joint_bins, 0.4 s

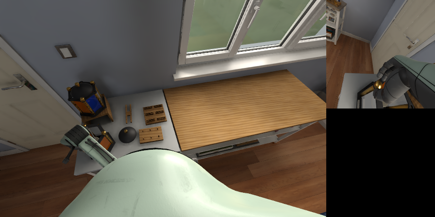R joints -44 10 111 8 -84 -12, 430 406 927, 0 0 -100, 53 85 0, 36, tips 19 29 148, 31 84 150, 8 84 150, -13 49 80. Torso joints 698. Base. Camera 101 -13 1667, 56 -10 -82, -18 -98 0

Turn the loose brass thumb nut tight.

128 128 128 128 128 128 60 128 131 128 128 124 128 128 123 128 128 128 128 128 128 128 128
